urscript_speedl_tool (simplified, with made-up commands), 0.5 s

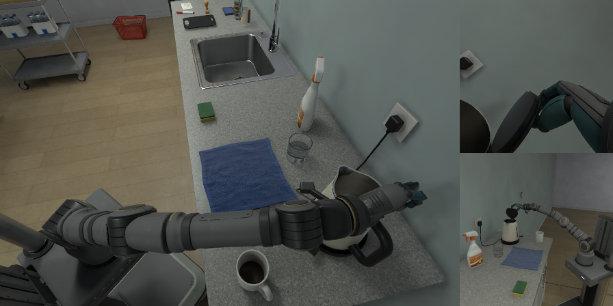R 297 406 192, 71 68 15, 67 -73 14, 12, tips 14 27 104, 17 49 104, 3 54 105. Camera 700, -3 78 62, 100 4 0

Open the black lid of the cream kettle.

speedl(in_tool([0.000, -0.001, -0.001, 0.01, 0.00, 0.00]), a=5)
rq_move(150)
set_thumb([0.001, -0.035, 0.001])
set_index([0.000, 0.033, 0.003])
set_middle([0.000, 0.025, 0.001])
